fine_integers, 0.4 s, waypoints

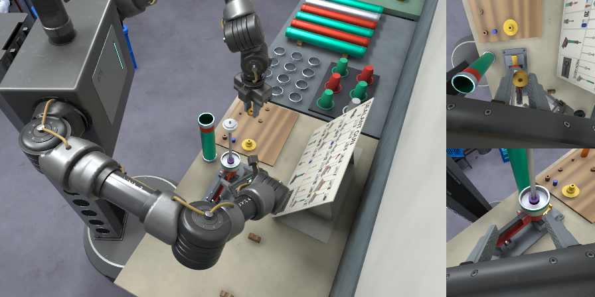R 465 -121 155, -46 65 -60, 82 57 0, 76. L 512 34 287, 1 0 -100, 72 -69 0, 24. Base. Camera 472 -694 1109, -4 58 -82, 100 4 -2
46521,-12145,15455,-10513,-20102,-5221,7587,51202,3379,28709,28892,12296,135,2356,0,0,0

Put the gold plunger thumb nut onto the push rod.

46519,-12130,15489,-10520,-20108,-5223,7587,45792,-2506,36209,25114,18841,56,885,2,-1,3
